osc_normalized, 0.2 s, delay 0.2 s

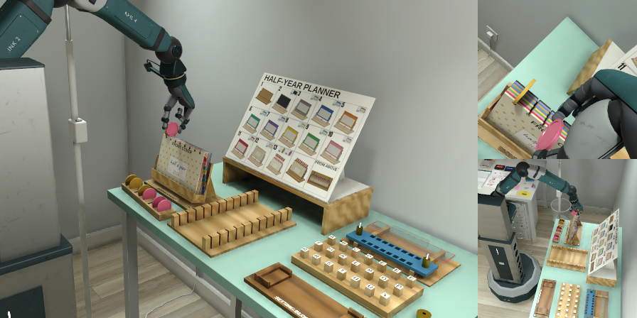R 148 -570 204, 4 36 -93, 1 -93 -36, 25, tips 15 19 124, 15 72 125, 7 44 63. Base. Camera -998 163 603, 71 -62 -34, -64 -76 5

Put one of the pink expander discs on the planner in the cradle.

[0.022, -0.022, -0.038, 0.018, 0.000, 0.002, 0.80, 0.000, 0.000, 0.000, 0.000, 0.000, 0.000, 0.000, 0.000, 0.000, 0.000, 0.000, 0.000]
